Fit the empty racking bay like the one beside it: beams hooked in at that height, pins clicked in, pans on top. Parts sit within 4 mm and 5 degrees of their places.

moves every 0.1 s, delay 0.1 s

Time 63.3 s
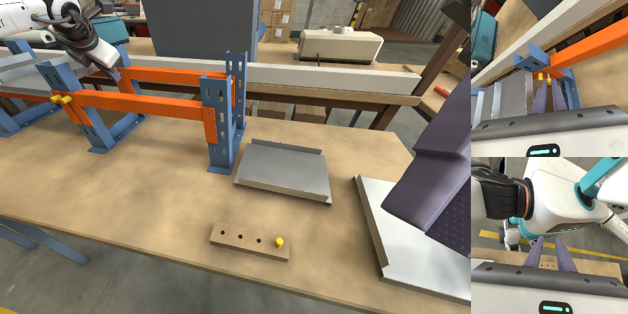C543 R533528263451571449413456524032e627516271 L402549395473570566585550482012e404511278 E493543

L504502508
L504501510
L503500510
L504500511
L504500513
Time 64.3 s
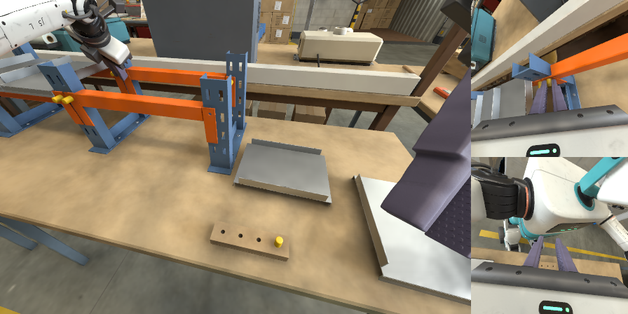C542 R533528263451571450413456524032e627516272 L404549402471572563585550483012e418515286 E493543

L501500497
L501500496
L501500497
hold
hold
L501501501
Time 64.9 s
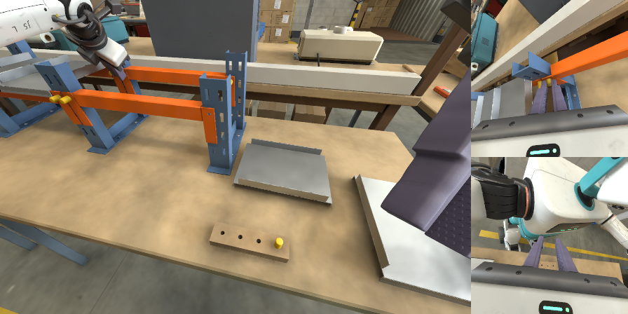C543 R533528263451571449413456524032e627516271 L404549401472569566585550483012e411513282 E493543

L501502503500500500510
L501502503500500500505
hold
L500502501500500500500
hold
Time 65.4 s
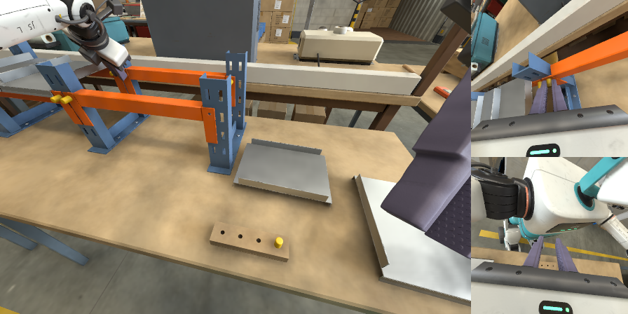C543 R533528263451571450413456524032e627516271 L404550402472570566585550483020e412514284 E493543

hold
L500499498
L502493488
L504487475499499499509
L512482462497494497500
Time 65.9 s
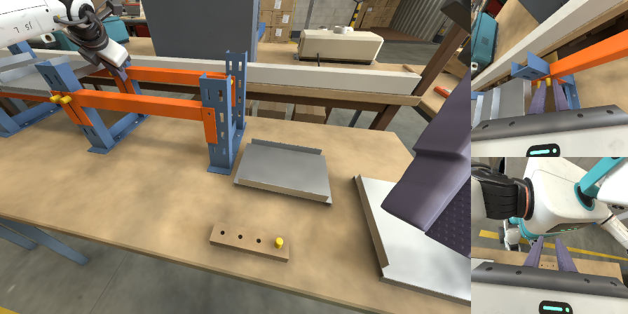C543 R533528263451571449413456524032e627516271 L404549400471569566585551484017e410512282 E493543

L520481454494489495500
L526481451492486494500
L528482450492484493500
L529484449491484492500
L530487448490483491500e512480493
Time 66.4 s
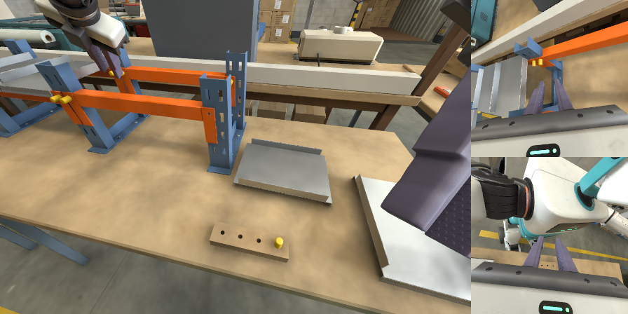C543 R533528263451571449413456524032e627516271 L416539376466578553591541497026e406501274 E493543

L533493447490482490500
L535499447489481489500
L536505447488481488500
L537511448488480487500e506494499
L538516449487480486500e504492496
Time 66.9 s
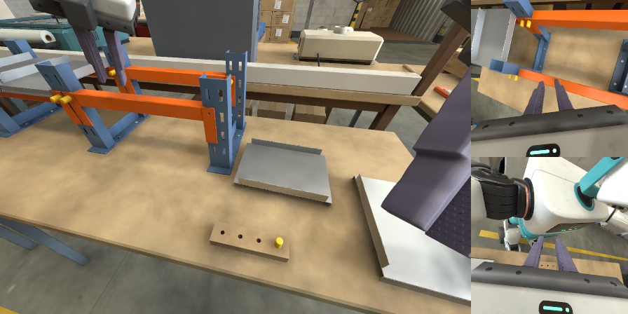C543 R533528263451571449413456524032e627516271 L434536347470591527594525523026e410493271 E493543

L539521451487480485500e499497497
L540524454487481484500e494505500
L542526456486481483500e492510503
L544526459486482482500
L547527461486484482500
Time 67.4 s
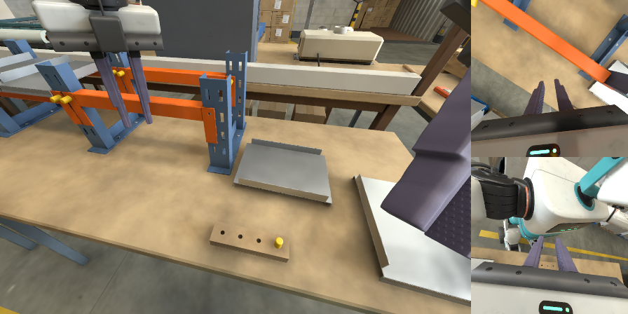C543 R533528263451571449413456524032e627516271 L455547322492600498585507553026e409493270 E493543

L548527464485485482500
L550526466485486482500
L551525468485487481500
L552525470485487480500
L552525472485487480500
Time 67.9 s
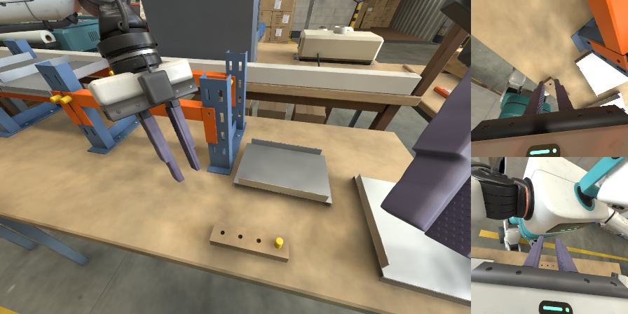C543 R533528263451571449413456524032e627516271 L482562302528593476568498573026e403504273 E493543

L552524473486488481500
L551523475486489481500
L549521478487490481500
L539517483489491485500
L528511488492494489500
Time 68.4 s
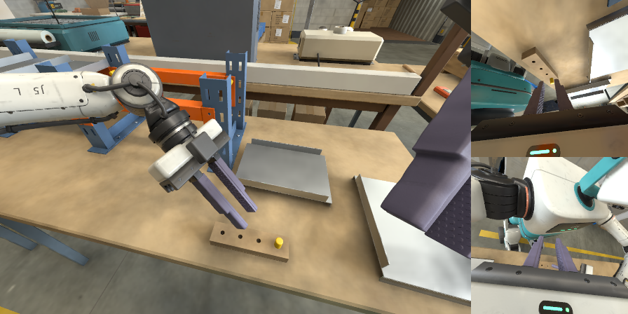C543 R533528263451571450413456524032e627516271 L509575288564569465550498587026e400522279 E493543

L515506495496496493500
L505502499
hold
hold
L506506497
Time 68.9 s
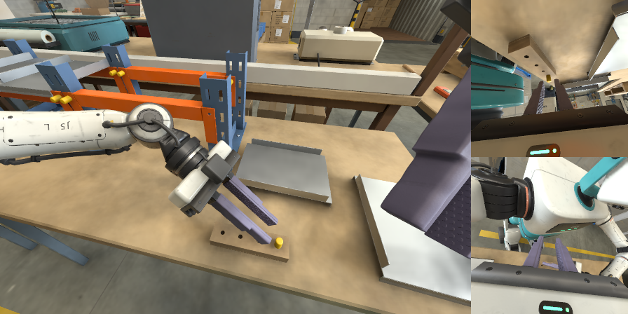C543 R533528263451571450413456524032e627516271 L517578285573559464544499590026e400529280 E493543

L512511493501501500500
L514512492
L511510494500500500474
L506505496
L502501499
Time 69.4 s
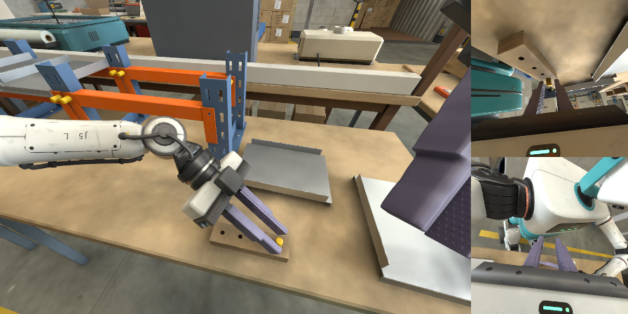C543 R533528263451571449413456524032e627516271 L522583283572559464545499589026e403530282 E493543

L500500500
hold
hold
hold
hold
hold
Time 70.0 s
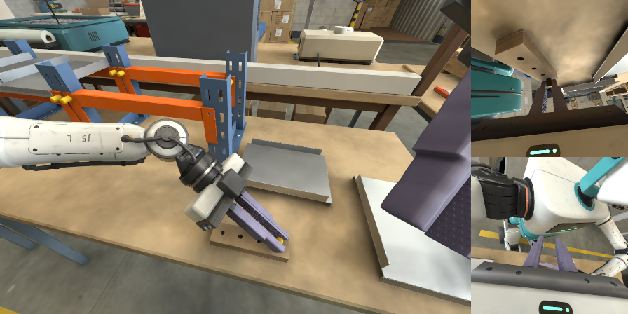C543 R533528263451571449413456524032e627516271 L523583282573559464545499589012e404530283 E493543

hold
L500498500
L500486500
L500475502502500500500
L498476513510500497500
L495484525518500494500
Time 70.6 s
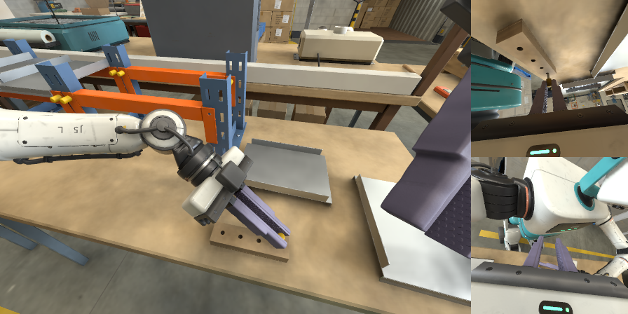C543 R533528263451571449413456524032e627516271 L523578283573559465545498589012e403527282 E493543

L492492532523500492500
L489496536526500492500
L483493538527500493500
L477486539528500494500
L471480539528501496500
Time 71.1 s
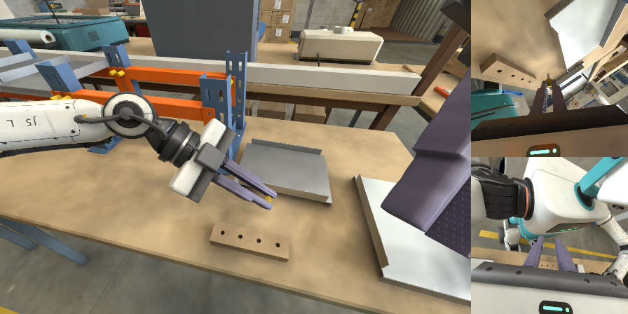C543 R533528263450571449413456524032e627516271 L517572300580559491542454578012e394526275 E493543

L466475539528500497500
L465474536527500496500
L466475530527500495500
L469478522527499494500
L472480514527499493500
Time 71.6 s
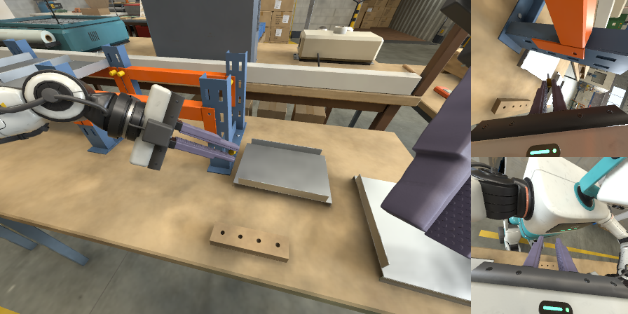C543 R533528263450571449413456524032e627516271 L498559320584550521538418543012e381530262 E493543

L476483509527499492500
L480485507525500492500
L488488508520500494500
L494491510514499497500
L498495508507499499500
